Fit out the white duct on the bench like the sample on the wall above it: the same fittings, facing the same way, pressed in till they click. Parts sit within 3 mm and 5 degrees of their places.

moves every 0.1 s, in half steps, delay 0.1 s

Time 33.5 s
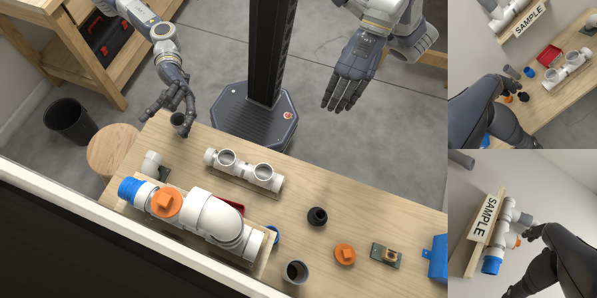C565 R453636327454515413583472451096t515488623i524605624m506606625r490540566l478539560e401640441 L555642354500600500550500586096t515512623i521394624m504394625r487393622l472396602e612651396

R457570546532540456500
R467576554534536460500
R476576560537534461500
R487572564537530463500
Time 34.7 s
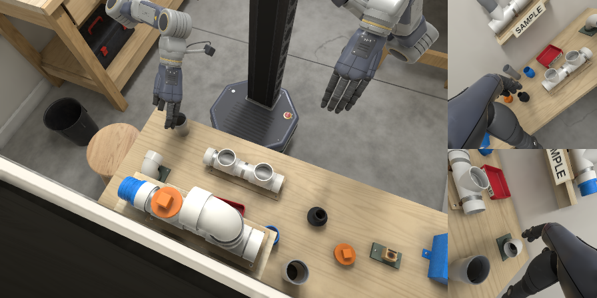C565 R445679365462592490513495401096t515488623i524605624m506606625r490540566l478539560e406658448 L555642354500600500550500586096t515512623i521394624m504394625r487393622l472396602e612651396

R503506514
hold
hold
hold
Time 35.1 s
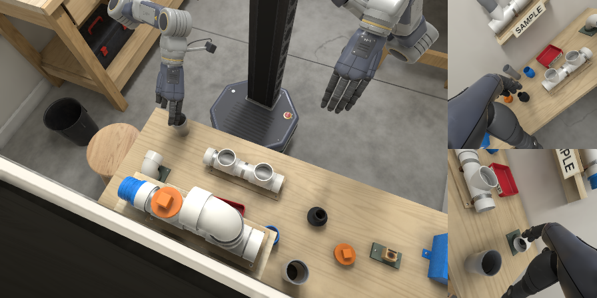C565 R446681369466594496512500401096t515488623i524605624m506606625r490540566l478539560e407659448 L555642354500600500550500586096t515512623i521394624m504394625r487393622l472396602e612651396

hold
hold
R499498504
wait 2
R501500504t500501500i500499500m500499500
R501512504502496498500t500509501i500492501m500491500
R499526504502492498500t500511501i500492501m500488500
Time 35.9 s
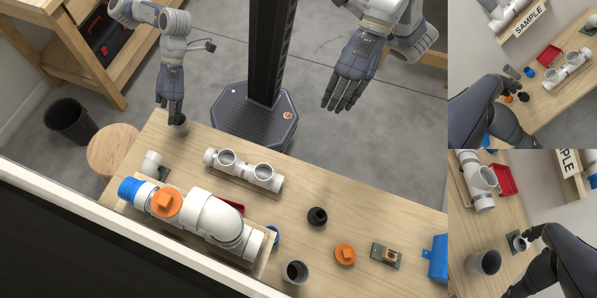C565 R446681369466594496512500401096t515488623i524605624m506606625r490540566l478539560e407659448 L555642354500600500550500586096t515512623i521394624m504394625r487393622l472396602e612651396

R499540504500484500500t500507501i500493501m500495500e495512532
R499546504498478500500t500504500i500496500m500496500e494514538
R499540506500482498500t500509501i500494501m500496500r500500499l501500499e497516533
R499528504500490498500t500501500i500498500m500497500r500500499l501500500e498512521
